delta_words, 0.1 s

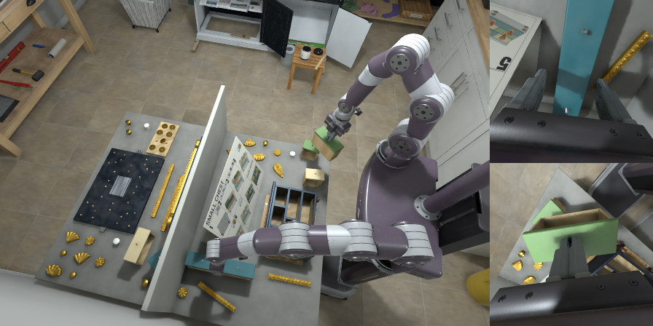R 408 993 697, -1 100 0, 58 1 -82, 5. L -63 1128 187, 1 100 1, -19 1 -98, 74. Base. Camera 1255, 2 87 49, 100 -3 0

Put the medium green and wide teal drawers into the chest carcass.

R right 0 close 5 L left 2 down 7 near 3 B500500500
